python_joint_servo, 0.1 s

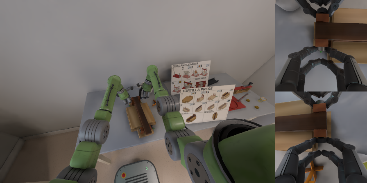R joints 5 29 55 12 67 -134 44, 601 -173 93, -16 29 -94, 99 9 -14, 21, tips 18 -18 147, 18 19 146, -18 8 142, -18 -7 142. L joints -18 16 64 19 54 -113 62, 591 -44 92, 3 -31 -95, -100 -9 0, 17, tips 18 16 146, 18 -17 146, -18 -5 142, -18 5 142. Torso joints 731. Base. Camera 113 -18 727, 66 -15 -74, -22 -98 0
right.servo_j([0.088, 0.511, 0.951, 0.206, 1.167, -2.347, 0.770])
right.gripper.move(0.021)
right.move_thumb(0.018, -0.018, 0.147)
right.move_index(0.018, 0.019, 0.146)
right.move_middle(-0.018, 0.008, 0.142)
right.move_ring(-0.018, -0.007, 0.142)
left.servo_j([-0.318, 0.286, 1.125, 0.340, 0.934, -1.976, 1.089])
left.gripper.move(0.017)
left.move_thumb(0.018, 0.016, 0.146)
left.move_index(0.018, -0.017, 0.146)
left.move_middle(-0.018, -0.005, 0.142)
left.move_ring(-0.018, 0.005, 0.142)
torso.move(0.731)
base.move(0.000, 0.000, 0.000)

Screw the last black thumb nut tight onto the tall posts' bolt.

right.servo_j([0.088, 0.512, 0.951, 0.207, 1.167, -2.346, 0.770])
right.gripper.move(0.006)
right.move_thumb(0.018, -0.014, 0.146)
right.move_index(0.018, 0.014, 0.145)
right.move_middle(-0.018, 0.007, 0.141)
right.move_ring(-0.018, -0.006, 0.141)
left.servo_j([-0.317, 0.285, 1.127, 0.340, 0.936, -1.977, 1.088])
left.gripper.move(0.002)
left.move_thumb(0.018, -0.003, 0.137)
left.move_index(0.019, 0.014, 0.130)
left.move_middle(-0.018, 0.011, 0.132)
left.move_ring(-0.018, -0.011, 0.133)
